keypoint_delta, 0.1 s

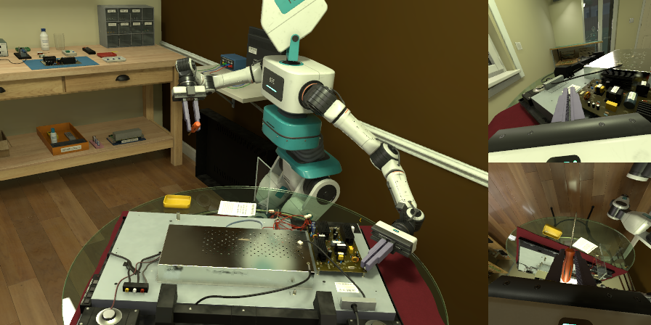R -160 639 1693, 20 82 -54, 93 0 36, 26. L 403 784 1062, -70 19 -68, -70 0 72, 5. Base. Camera 888, 3 42 91, 100 -6 0

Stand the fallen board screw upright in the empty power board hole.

R500500500524500509476500491 L505509496494487506486487511 B500500500
